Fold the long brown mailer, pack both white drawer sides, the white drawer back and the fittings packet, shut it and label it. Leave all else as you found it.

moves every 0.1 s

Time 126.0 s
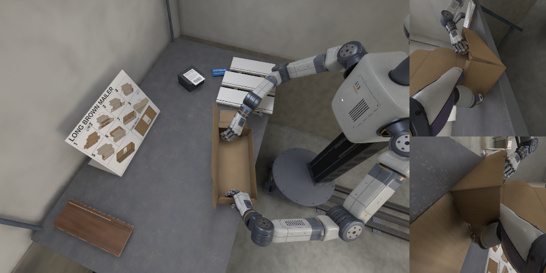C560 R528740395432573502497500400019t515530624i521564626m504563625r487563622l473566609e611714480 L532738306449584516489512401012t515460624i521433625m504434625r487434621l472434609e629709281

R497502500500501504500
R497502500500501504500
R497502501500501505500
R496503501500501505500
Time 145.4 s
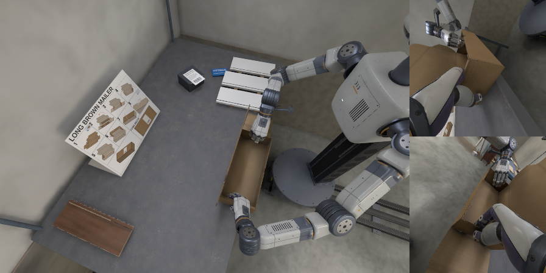C560 R570732383500600500466500406000t515538623i521550625m504552625r487547622l472549610e608715475 L532739303456584531458512410007t514459624i521437624m504437625r488437621l472437609e617700285

Rt500498500i500502500m500502500r500502500l500502500
Rt500496500i501507502m500504500r500505500l500505500
Rt500491500i501515500m500511500r500516500l499511500
Rt500482500i500521499m500514500r500519500l499521501
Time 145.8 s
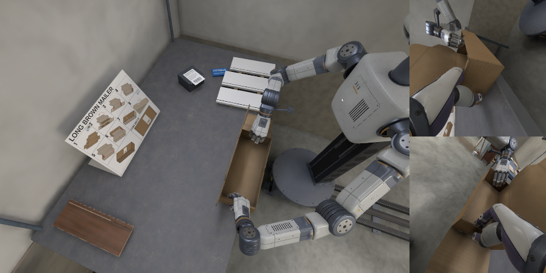C560 R570732383500600500466500406009t515533624i522556627m504557625r487553622l472553610e608715475 L532739303456584531458512410007t514459624i521437624m504437625r488437621l472437609e617700285

Rt500487500i499515498m500512500r500514500l500516500 Lt499493498
Rt500495500m500509500r500509500 Lt499492497i500501500
Rr500506500l501507499 Lt499491497
hold
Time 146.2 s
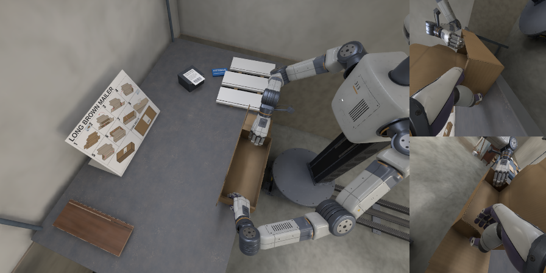C560 R570732383500600500466500406034t515522624i521571625m504570625r487569622l472570610e608715475 L532739303456584531458512410007t513459624i521437624m504437625r488437622l472437609e617700285

hold
Rl500501500
hold
hold
R500490500
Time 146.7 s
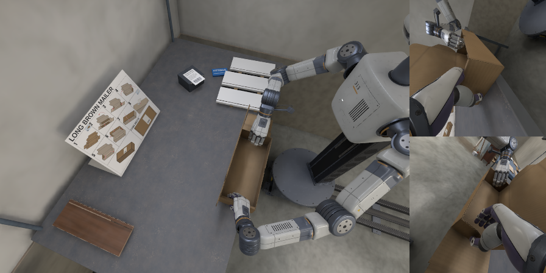C560 R570732383500600500466500406034t515522624i521571625m504571625r487572622l472574609e608715475 L532739303456584531458512410007t513459624i521437624m504437625r488437622l472437609e617700285

R500472500
R504460504
R512462511
R514475513501500499500
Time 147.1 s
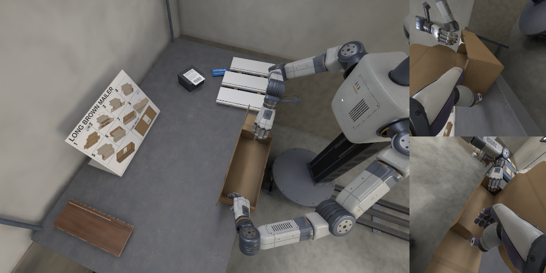C560 R573717386500600500466500406034t515522624i521571625m504571625r487572622l472574609e604710475 L532739303456584531458512410007t513459624i521437624m504437625r488437622l472436609e617700285

R508488507 Lt500495498i500500501m501501500
R502498502 Lt499494498
Li500501500
Lt499492497m500502499
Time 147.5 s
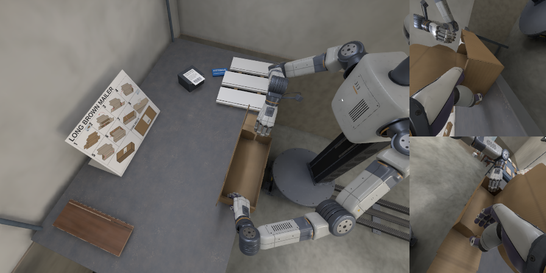C560 R574716387501600501466501406034t515522624i521571625m504571625r487572622l472574609e603709476 L532739303456584531458512410007t513459624i521437625m504437625r488437622l472436609e617700285

R500499500 Lt499493497
R500497500e499495501 Lt500494498i500499500m500501500e500497501
R500493500e500491502 L500501500i500500499m500501500e500494502
R500489500e500488501 Lt500493498i500501500e500491503
